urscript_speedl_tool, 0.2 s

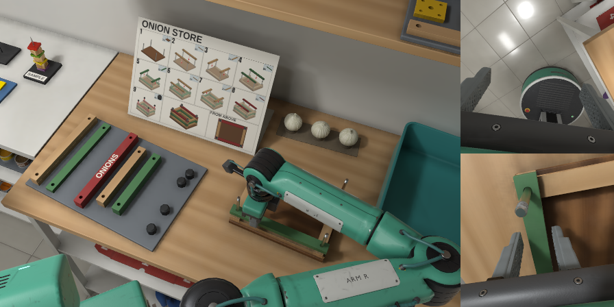R 91 989 517, 0 100 -1, 42 1 91, 36. L -701 849 521, 0 100 0, 91 0 40, 110. Base. Camera 1060, 2 81 58, 100 -2 0

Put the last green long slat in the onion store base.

speedl(in_tool([0.000, 0.000, -0.168, 0.00, 0.00, 0.00]), a=5) # right
rq_move(171) # right
speedl(in_tool([0.000, 0.000, 0.000, 0.00, 0.00, 0.00]), a=5) # left
rq_move(0) # left
set_base([0.000, 0.000, 0.00])
